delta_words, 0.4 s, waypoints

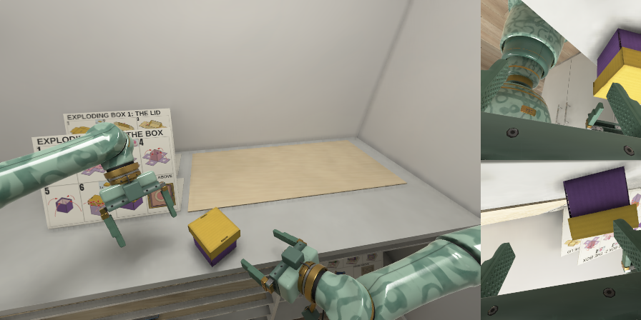R 58 449 261, -63 35 69, -74 0 -68, 110. L -220 378 277, 32 87 -37, 74 1 67, 110. Base. Camera 530, 0 56 83, 100 0 0

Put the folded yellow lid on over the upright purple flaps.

done
